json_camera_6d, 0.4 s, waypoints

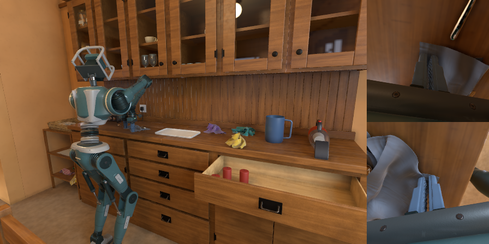R -437 73 1735, 3 98 20, -16 20 -97, 5. L -541 47 1877, 4 98 20, 56 -18 81, 5. Base. Camera 599, -3 -98 -20
{"right": {"position": [-0.437, 0.073, 1.735], "rotation": [0.987, 0.004, -0.160, -0.158, 0.198, -0.967], "gripper": 0.005}, "left": {"position": [-0.541, 0.047, 1.877], "rotation": [-0.825, -0.083, 0.559, 0.564, -0.183, 0.805], "gripper": 0.005}, "base": [0.000, 0.000, 0.000]}

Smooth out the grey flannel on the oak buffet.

{"right": {"position": [-0.434, 0.076, 1.734], "rotation": [0.987, 0.005, -0.161, -0.158, 0.198, -0.967], "gripper": 0.008}, "left": {"position": [-0.542, 0.050, 1.875], "rotation": [-0.825, -0.083, 0.559, 0.564, -0.183, 0.805], "gripper": 0.008}, "base": [0.000, 0.000, 0.000]}
